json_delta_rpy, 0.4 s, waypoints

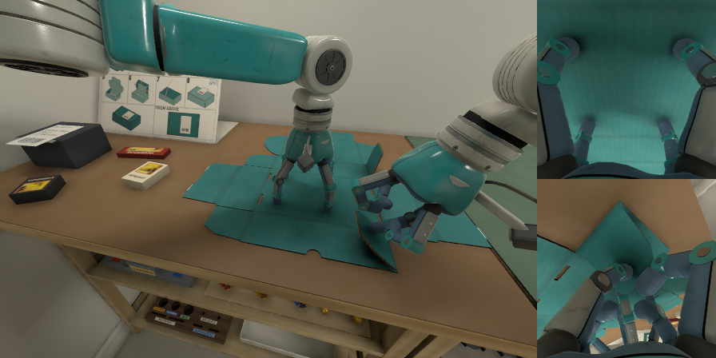R 390 -82 43, 1 40 -92, 1 92 40, 7, tips 0 -1 123, 19 0 91, 0 20 91, -19 0 91. L 493 23 14, 0 0 -100, -70 71 0, 109, tips 0 61 123, 62 0 124, 0 -62 123, -62 0 123. Base. Head 13 34. Camera 160 20 259, 81 18 -56, 22 -98 0

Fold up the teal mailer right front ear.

{"right": {"position": {"x": 1.2, "y": 16.1, "z": -22.9}, "rotation": {"roll": -2.5, "pitch": 0.0, "yaw": 0.0}, "grip": 0.04, "thumb": {"thumb_x": 0.0, "thumb_y": 1.4, "thumb_z": -0.7}, "index": {"index_x": 0.1, "index_y": 0.0, "index_z": -0.1}, "middle": {"middle_x": 0.0, "middle_y": -0.2, "middle_z": 0.3}, "ring": {"ring_x": -0.1, "ring_y": 0.0, "ring_z": -0.1}}, "left": {"position": {"x": -1.8, "y": 0.8, "z": -15.6}, "rotation": {"roll": 0.7, "pitch": 0.3, "yaw": 0.0}, "grip": 0.86, "thumb": {"thumb_x": 0.0, "thumb_y": -0.2, "thumb_z": 0.0}, "index": {"index_x": 3.0, "index_y": 0.0, "index_z": -1.0}, "middle": {"middle_x": 0.0, "middle_y": 1.5, "middle_z": 0.4}, "ring": {"ring_x": 0.5, "ring_y": 0.0, "ring_z": 0.9}}, "base": {"forward": 0.1, "left": 0.0, "turn_left": 0.0}}
